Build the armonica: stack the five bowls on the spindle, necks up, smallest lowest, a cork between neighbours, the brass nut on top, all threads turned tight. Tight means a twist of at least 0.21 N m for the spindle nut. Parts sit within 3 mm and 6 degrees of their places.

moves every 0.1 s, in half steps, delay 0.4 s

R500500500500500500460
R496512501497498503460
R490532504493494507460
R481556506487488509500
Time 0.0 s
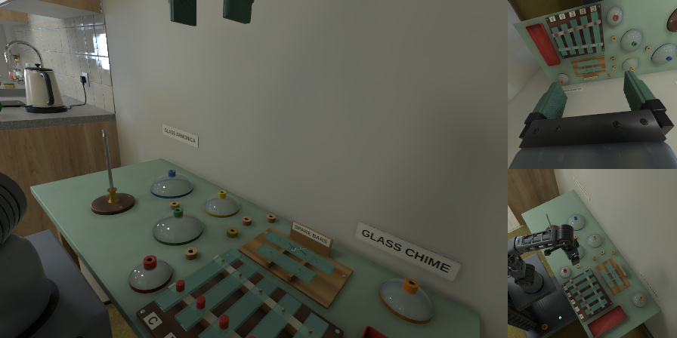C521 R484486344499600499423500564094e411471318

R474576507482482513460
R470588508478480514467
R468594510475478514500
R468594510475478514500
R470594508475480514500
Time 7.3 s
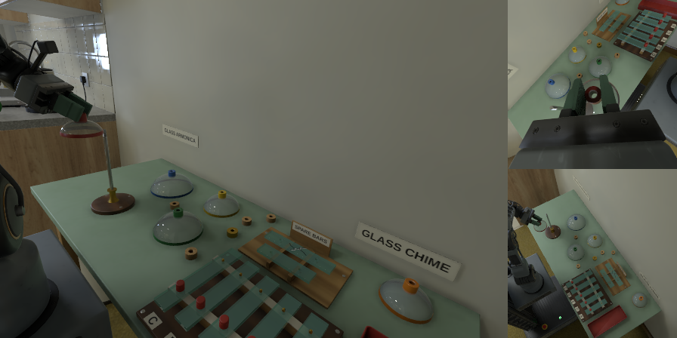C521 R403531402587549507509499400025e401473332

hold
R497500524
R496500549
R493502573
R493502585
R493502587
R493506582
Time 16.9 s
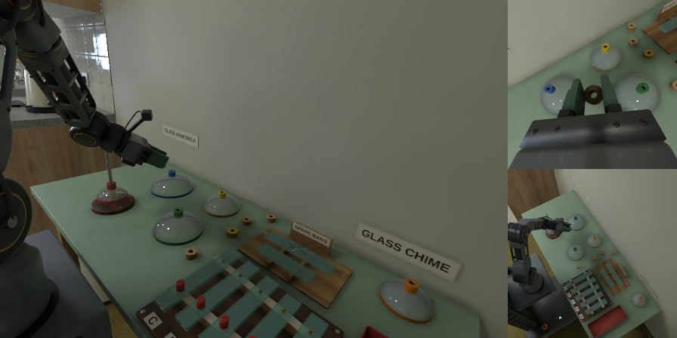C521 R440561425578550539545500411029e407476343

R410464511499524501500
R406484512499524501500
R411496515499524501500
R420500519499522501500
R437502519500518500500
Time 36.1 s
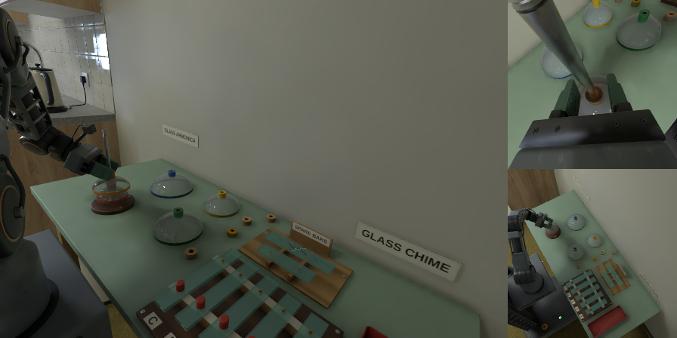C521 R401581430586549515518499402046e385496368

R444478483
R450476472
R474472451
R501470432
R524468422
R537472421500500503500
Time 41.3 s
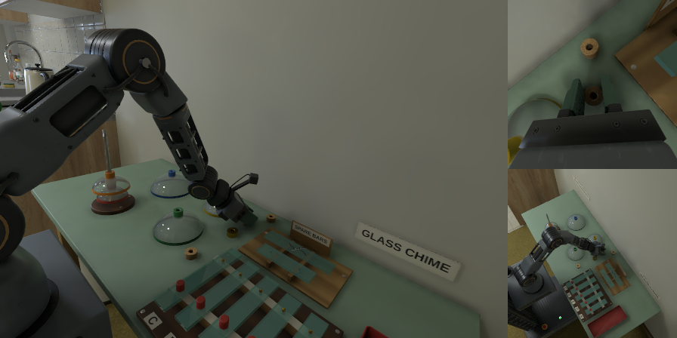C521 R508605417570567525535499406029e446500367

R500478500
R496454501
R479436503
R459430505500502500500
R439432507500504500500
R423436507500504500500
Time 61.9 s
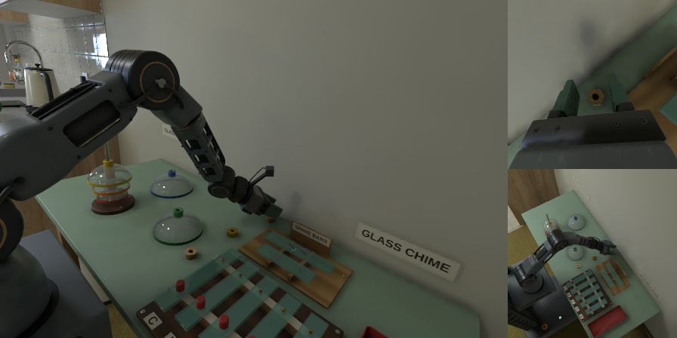C521 R526602422584550522526499404049e452509370

hold
R500498500500500500460
R500500500500500500460
R500500500500500500460
R500500500500500500460
R500498500500500500465
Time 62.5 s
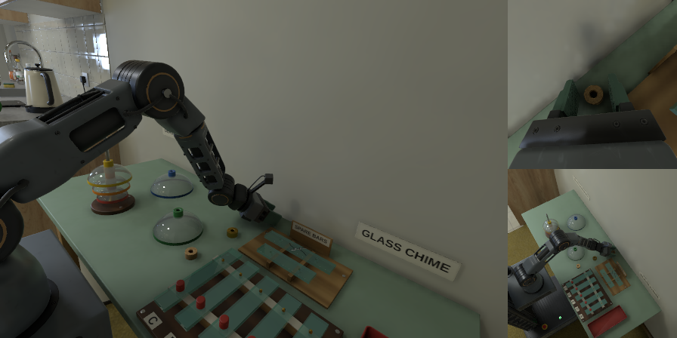C521 R527605422584550522526499404049e453511371

hold
hold
hold
hold
hold
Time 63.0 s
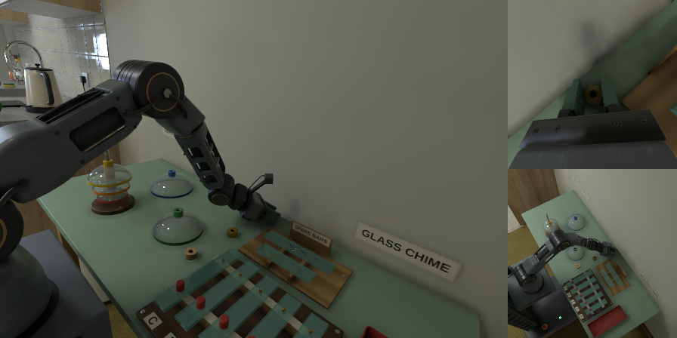C521 R526605422584550522526499404028e452511371

R499478499
R494454500
R474436502
R453432502
R429434502500502500500
R415440504
R406444507500502500500
R405446505
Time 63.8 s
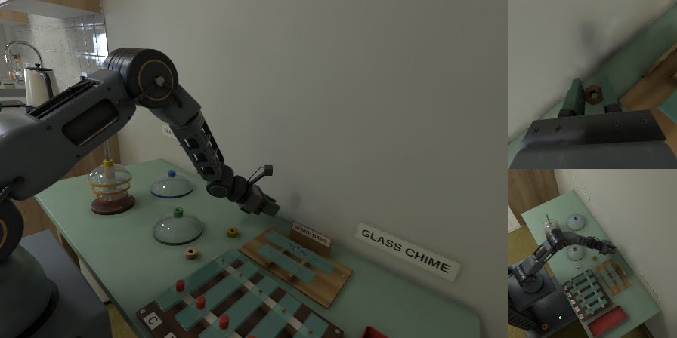C521 R523595422584550522526499404028e447502368

R406446504500502500500
R408446505
R406444507499504501500
R405444505
R405446505
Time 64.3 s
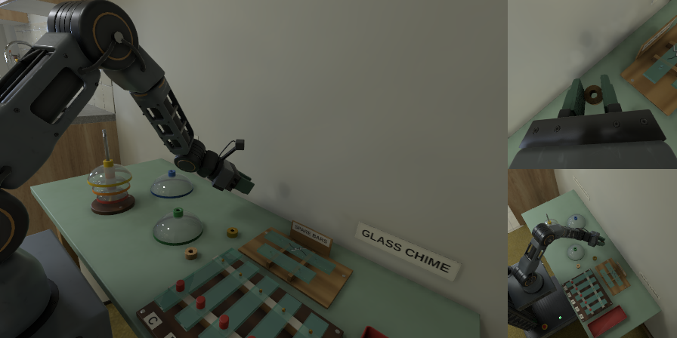C521 R499579424584550522525499403028e431488362

R406446504500502500500
R408444505
R406444507499502499500
R408444508499502499500
R408446508500504500500
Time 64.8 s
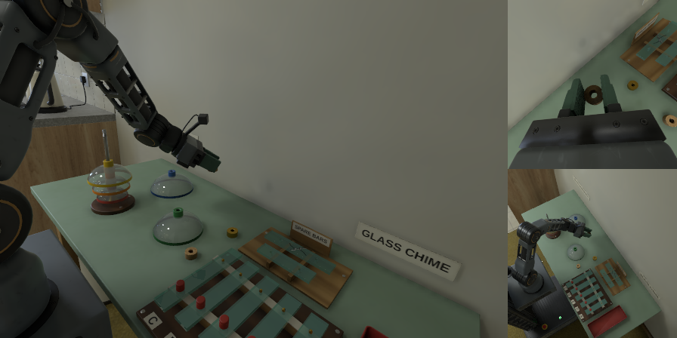C521 R474564425584550520523499403028e417480353

R405448511
R404450514501502499500
R400458512501502499500
R396466510
R394476505499502501500
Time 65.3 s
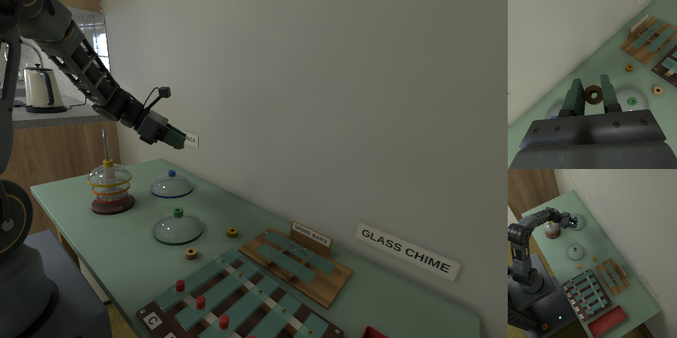C521 R447547427585550518521499402028e409477347

R392484503499504501500
R397492502
R402498502
R422500500
R445500501500502500500
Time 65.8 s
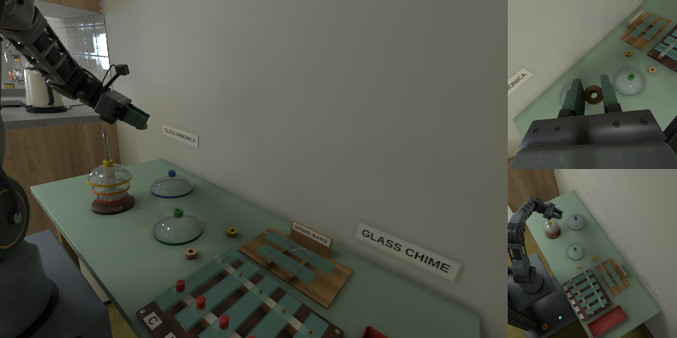C521 R419539429585549516519499402028e400478348

R472502501
hold
R500500500
hold
R500502500
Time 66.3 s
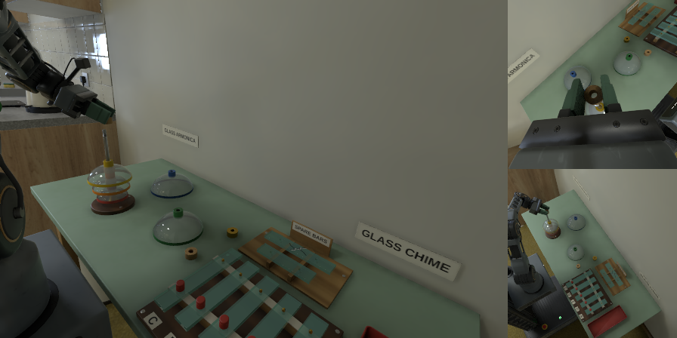C521 R401539430586549515518499402028e393481352

R500512500
R500522500
R500526500
R501526499
R501532499
R500544500
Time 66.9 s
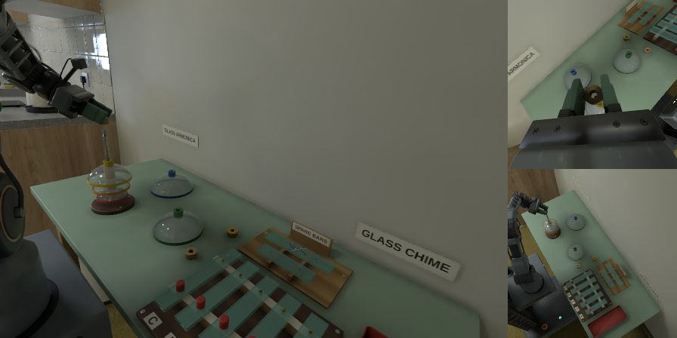C521 R401540430586549515518499402028e393482352

R501564501
R500576500
R500574500
R500562500
R500542500
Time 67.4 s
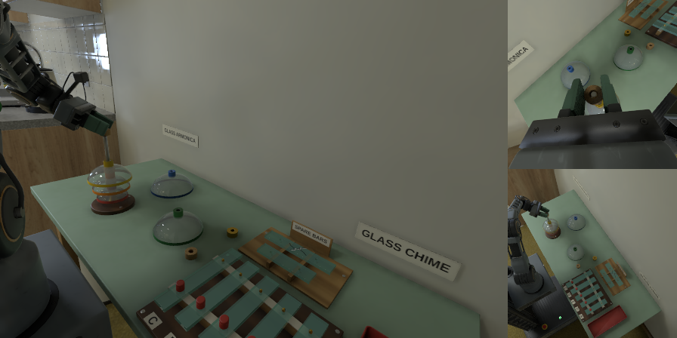C521 R401550430586549515518499402028e391485356

R500526500
R500512500
hold
hold
R500502500500500500521
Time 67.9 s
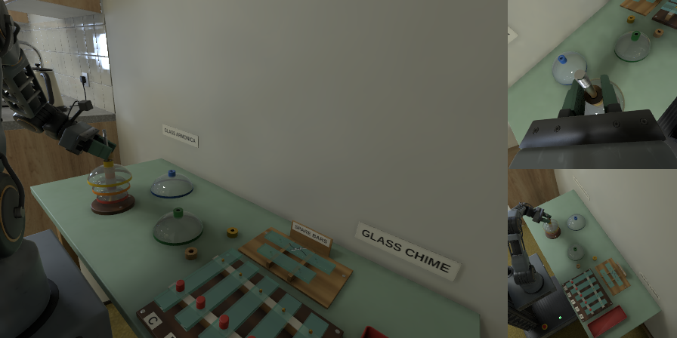C521 R401567430586549515518499402028e388489362

hold
hold
R501500501
hold
hold
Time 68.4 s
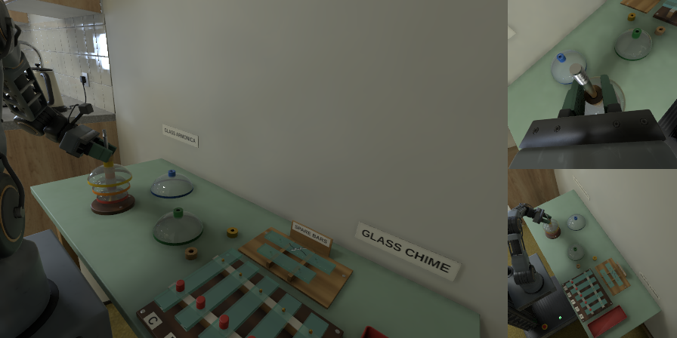C521 R401567430586549515518499402032e388490362

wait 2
R480494496
R459486491500500500497
R447482483
R447480475
R471484456
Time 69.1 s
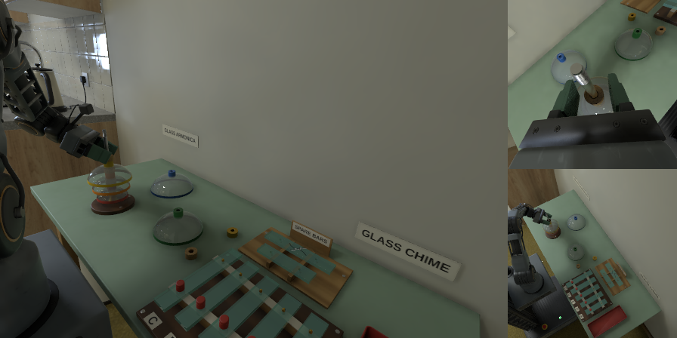C521 R401567430586549515518499402049e387490362

R497488438
R519490423
R533492417
R555502426500504500500
R575512443500508500500
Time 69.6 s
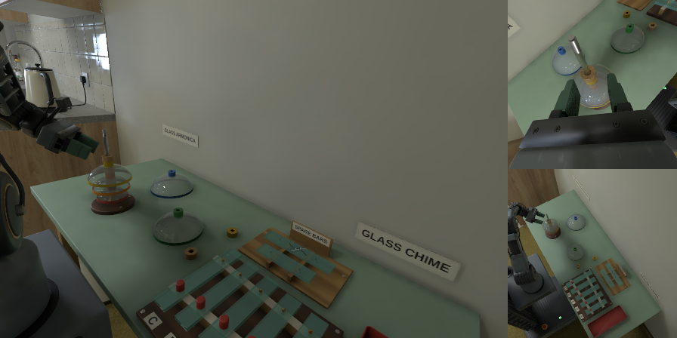C521 R390563422586549515518499402046e385486355

R591522464499510501500
R596526475499512501500
R598530487500512500500
R598532495500512500500
R598532498500512500500
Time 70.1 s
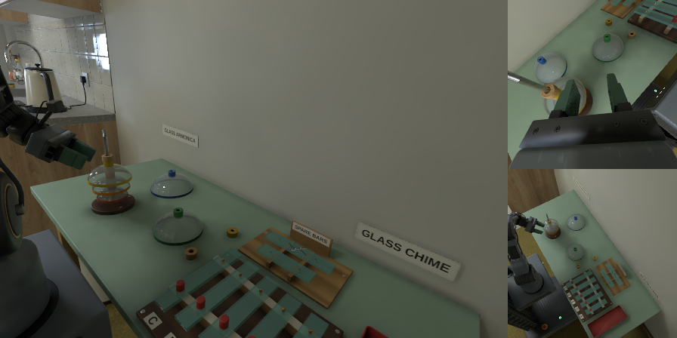C521 R406564403586549512514499401046e394479345

R599532499500512500500
R599532502500512500500
R598532504500510500500
R595530503500510500500
R591528502499510499500
